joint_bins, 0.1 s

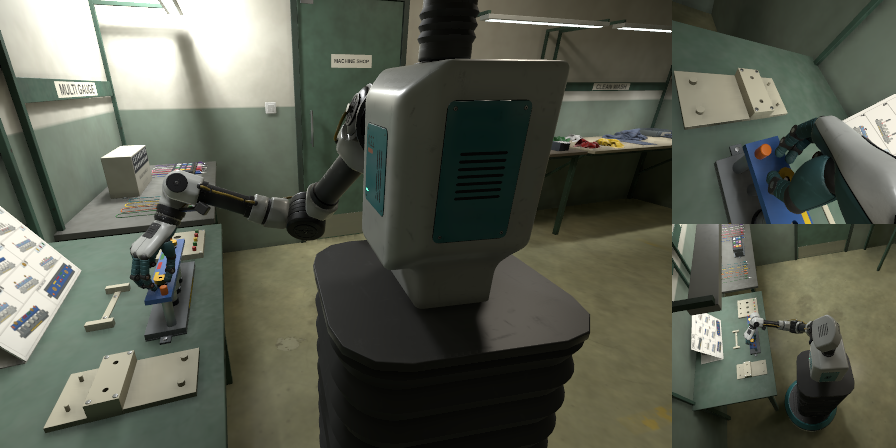R joints 19 35 94 62 -86 -42, 485 -341 128, -1 0 -100, 66 75 -1, 21, tips 22 36 121, 24 72 125, 6 72 125, -10 40 66, -21 39 60. Torso joints 459. Base. Camera 198 423 555, -17 -91 -38, -98 18 0

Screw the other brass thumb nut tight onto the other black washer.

128 128 129 128 128 129 91 127 126 128 128 128 128 128 128 128 128 128 128 128 128 128 128 128 128 128
